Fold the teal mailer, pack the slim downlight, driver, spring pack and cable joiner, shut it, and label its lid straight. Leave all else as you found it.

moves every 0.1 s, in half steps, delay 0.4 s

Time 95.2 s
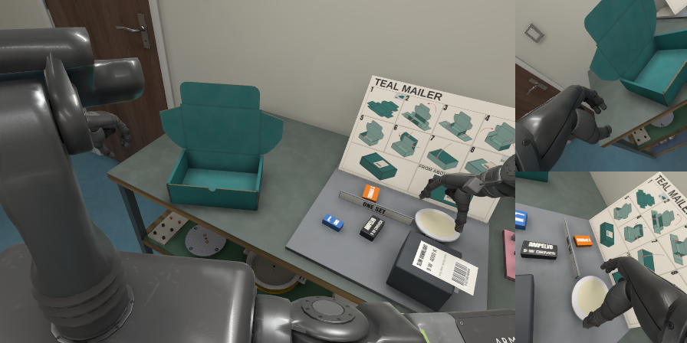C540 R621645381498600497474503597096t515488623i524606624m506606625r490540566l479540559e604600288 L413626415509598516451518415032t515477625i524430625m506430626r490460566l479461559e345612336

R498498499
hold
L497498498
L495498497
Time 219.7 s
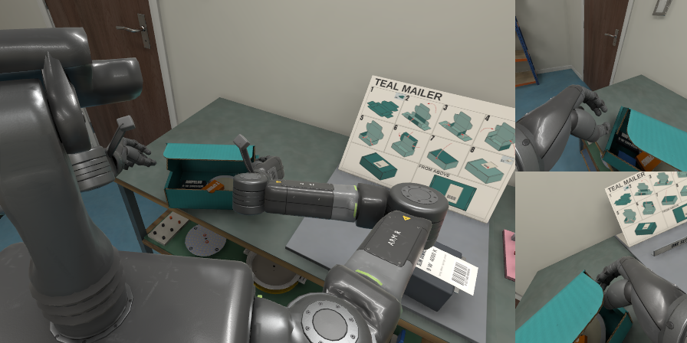C540 R504634410461554575588499547002t516539624i523556626m507554625r490543556l478542551e575606343 L437624403548571552567509426020t515470624i524436625m506435625r490460566l479461559e358619348

L498432508480538542500t500510500m500491500e498426522
Rt500514495m499491496 L514422508475548550500e517412538
L536432505474550552500
L571458505475548550500
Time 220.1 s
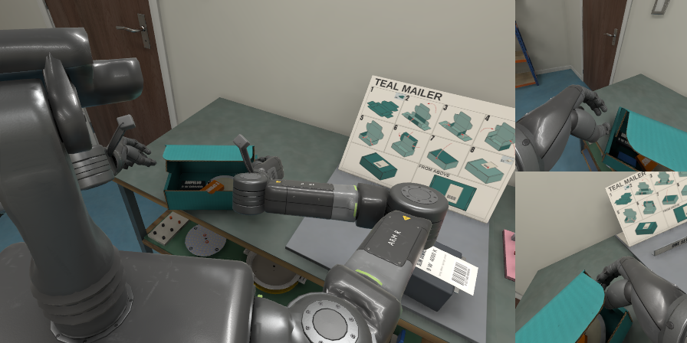C540 R504634410460554574588500547001t516539624i523556625m507554625r490543556l478542551e575606343 L436623403547572550565509425023t515472624i524434625m506434625r490460566l479461559e357618348

L603480508477544547500e607444571
L617498507479540543500e613434561
L615504506481538540500e616434548
L589522507487528530500
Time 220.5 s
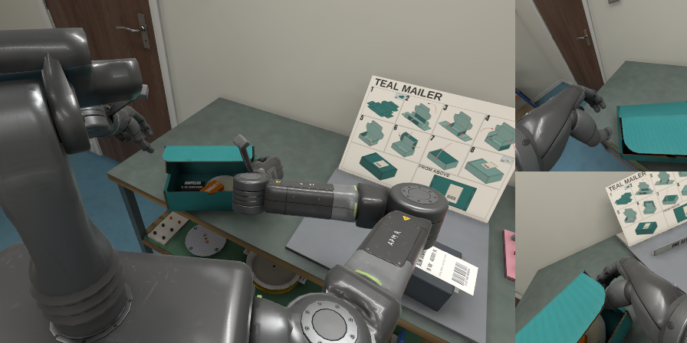C540 R504634410460554574588500547001t516539624i523556625m507553625r490543556l478542551e575606343 L440610404530593523534512407040t515480624i524426625m506426625r490460566l479461559e361603355

Rt499515495m499492496 L558542509492516516500
L529546510496508507500
L515540506
L505524503
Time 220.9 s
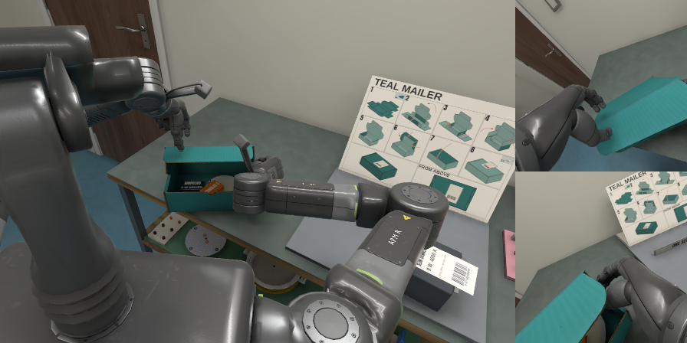C540 R504634410460554574588500548000t516539624i523555625m507553625r490543556l478542551e575606343 L462610405505600503504502400040t515481624i524426625m506426625r490460566l479461559e384590368

hold
Lt505495501
Rt498516494i499491497m499494497 Lt506494501
hold
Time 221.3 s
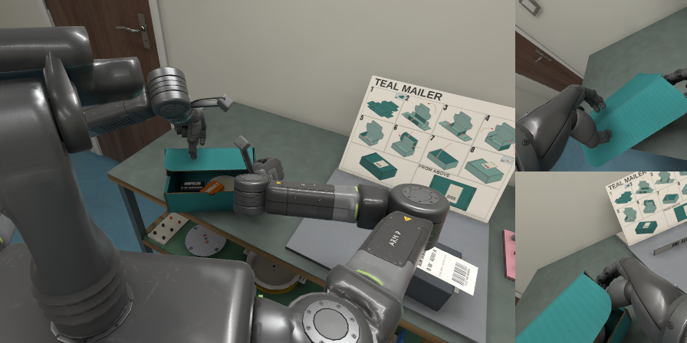C540 R504635410460554574588500548000t516538624i523555625m507552625r490543556l478542551e575607343 L468617407500600499498499400043t511484624i524426625m506426625r490460566l479461559e392591370

Lt506493500
Lt506493499
Lt506492499
hold
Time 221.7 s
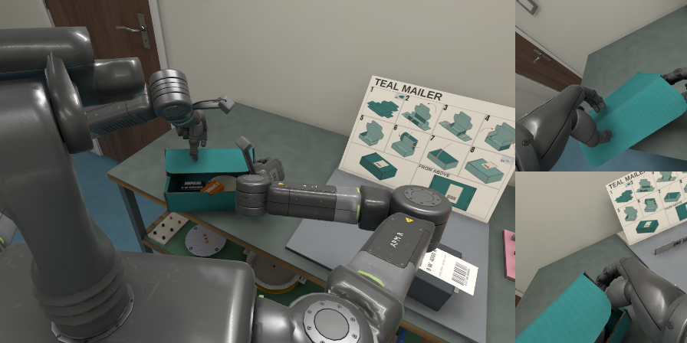C540 R504635410459554574587501549001t516537624i523554625m506552625r490543556l478542551e576607342 L468618407499600499498499400043t513484625i524426625m506426625r490460566l479461559e392592370

Lt506492499
L498504499497496498500t506491499
L499498497489492498500
L501496498482490499500t506492500e512484503
L501494498480490498500t504494500e509472501
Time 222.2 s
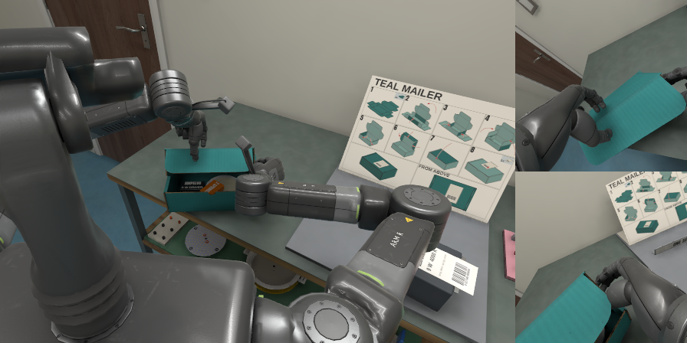C540 R504635410459554574587501548001t516537624i524554625m506552625r490543556l478542551e576607342 L468618407499600499498499400042t514483624i524426625m506426625r490460566l479461559e392592370

L499494497482492499500t501497500
L499494495487494499500t499500500
Lt497504500
Rt497517494i498492497m500496498 Lt496506500
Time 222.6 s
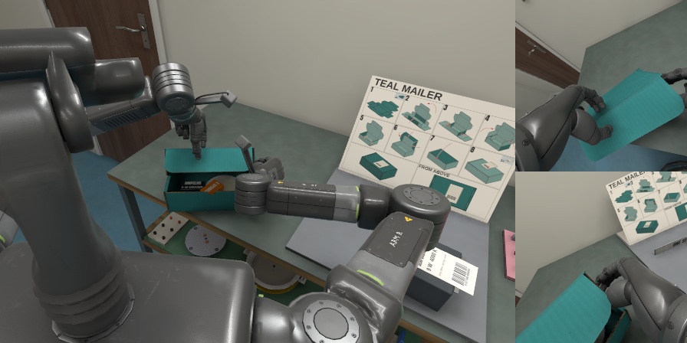C540 R504635410459554573588501548001t516537624i524554625m506552625r490543556l478542551e576607342 L468618406500599489503489401035t519476624i524426625m506426625r490460566l479461559e394591371

L499498497498500499500
Lt498503500
hold
Lm501502500
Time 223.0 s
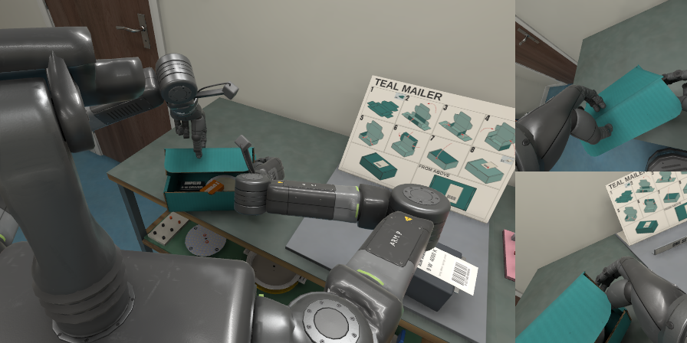C540 R504635410459554573588501548001t516537624i524554625m506552625r490543556l478542551e576607342 L468618406501598482506482402036t518476624i524426625m506424625r490460566l479461559e395588371

hold
L497498498m501503500
R496498500
hold
Lm499502500
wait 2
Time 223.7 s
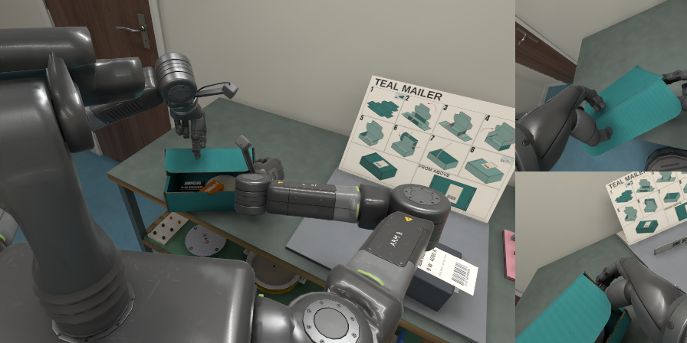C540 R504635410459554573588501548001t515537624i524554625m506552625r490543556l478542551e576607342 L468617406501598481506481402040t515480624i524426625m507425625r490460566l479461559e396588371

R498500499t498511496i499495498m500497499
R501500498t499503500i500499500m500499500e498512499
R503498499t500499500i500501500m500501500e500518496 Lm500503499
R504498498t500499500i500502500m500502500e501520494
R505498496t500499499i500502500m500503500e501516494
R506498494t500499499i500503500m500503500e502516492 Lm500501500
R506496490t499494499i500507500m500509500r500499502l500499501e505516491 Lm500499500
